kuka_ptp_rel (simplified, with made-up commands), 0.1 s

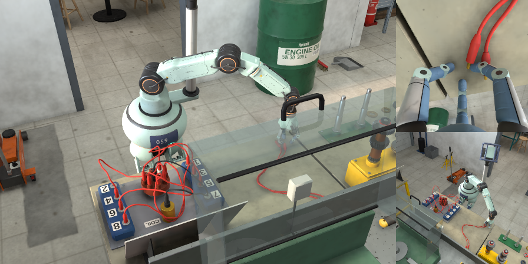R joints -59 60 66 -9 51 -160, 302 553 15, 1 -1 -100, -71 -70 0, 35, tips 0 -25 147, 22 14 147, -22 14 146. Torso joints 282. Base. Camera 1617 -423 1280, -74 29 -60, 38 92 -3

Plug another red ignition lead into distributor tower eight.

PTP_REL {A1 0.01, A2 0.75, A3 -1.65, A4 0.11, A5 0.89, A6 -0.18}
GRIP(36.4)
